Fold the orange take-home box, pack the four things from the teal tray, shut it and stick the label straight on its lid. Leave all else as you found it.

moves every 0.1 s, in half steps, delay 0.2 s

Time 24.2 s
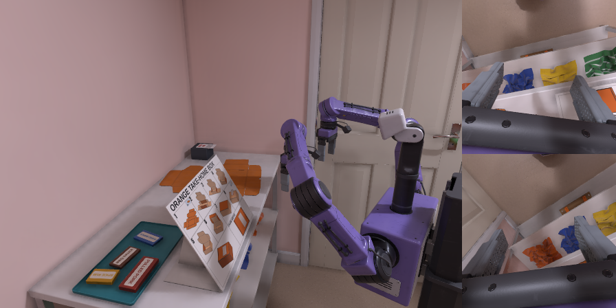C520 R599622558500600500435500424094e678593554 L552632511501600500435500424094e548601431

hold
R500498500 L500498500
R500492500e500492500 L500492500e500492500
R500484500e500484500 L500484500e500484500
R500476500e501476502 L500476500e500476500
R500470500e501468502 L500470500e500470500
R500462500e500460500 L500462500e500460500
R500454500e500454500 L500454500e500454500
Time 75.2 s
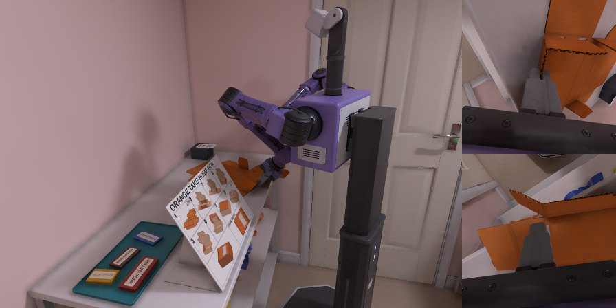C520 R554644614500600500439500420000e617547651 L526658574454581537437441551002e497553539

L484492512472498468500
L484494512472500468500
L482494513472500468500
L482496513475500469500
L485496513478498472500
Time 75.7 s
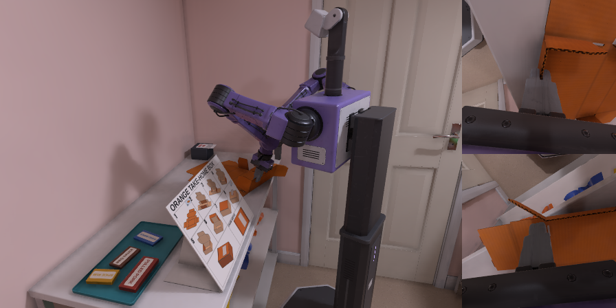C520 R554644614500600500439500420000e617547651 L522655577478596517425472560002e488548525

L488498511480498475500
L491500508486500481500
L494500505489500488500
L497500503495500494500
hold
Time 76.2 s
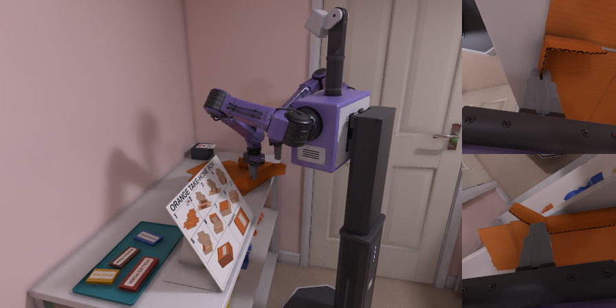C520 R554644614500600500439500420000e617547651 L519655579498600501422498563002e485551520

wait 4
L497502500
hold
hold
hold
R519514486
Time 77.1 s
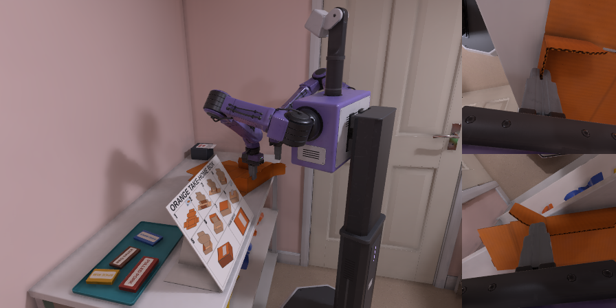C520 R554644614500600500439500420000e617547651 L519655579500600500422500563002e484551520

R537534473
R536566471e487530506
R520590480e468550506
R506602489e459560504
R501594502500502500500e469556504
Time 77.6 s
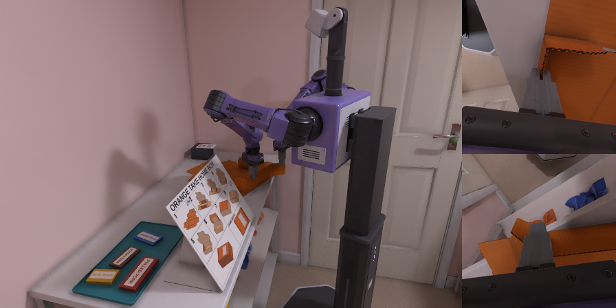C520 R559650610500600500439500421000e616549651 L519655579500600500422500563002e484552520

R507562529500504500500
R511526555
R505504570498504501500
R491500569
R470500563
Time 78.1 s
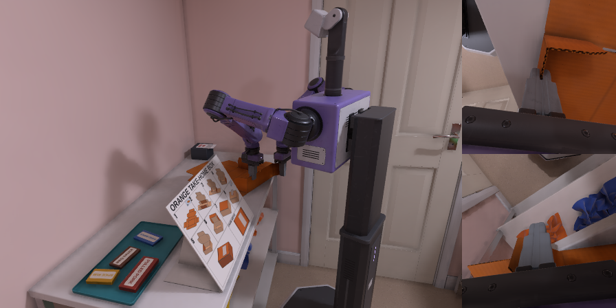C520 R561667615501600500438500422000e613560652 L519655579500600500422500563002e484551520

R454500556e489506499
R439500543e469510495
R433500527e455512491
R429500507e443508486
R427498489e440506483
